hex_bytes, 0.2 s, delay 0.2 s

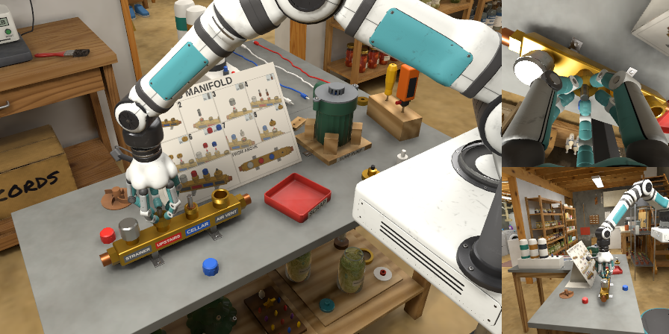R -228 661 757, 1 100 0, 100 -1 7, 27, tips 0 -20 147, 22 -6 148, 14 18 148, -13 18 148, -23 -9 148. Base. Camera 783, -2 59 81, 100 4 0

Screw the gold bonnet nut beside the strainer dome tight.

7FA8008007F97FB2DCDDF80080E8007DB80B8017E07E18028197E780680C80D801800800800
